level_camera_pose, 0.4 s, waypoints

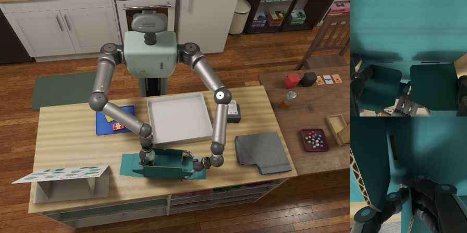R -99 1552 528, 0 93 -37, 100 -1 -3, 0, tips 0 -7 144, 23 -1 143, 0 8 147, -23 3 146. L 123 1550 534, -73 68 7, -13 -3 -99, 126, tips 0 82 142, 23 -75 146, 0 -62 149, -23 -90 136. Base. Camera 1584, 4 87 49, 100 -4 0
R475888382500593463600499497000t500500500i500500500m500500500r500500500 L531888384427568507487497401126t500500500i500500500m500500500r500500500 B500500500

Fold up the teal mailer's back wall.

Rt500511495m500482491r500497499 L529887384427568507487496401126t500503498i500496499m500494500r500495497
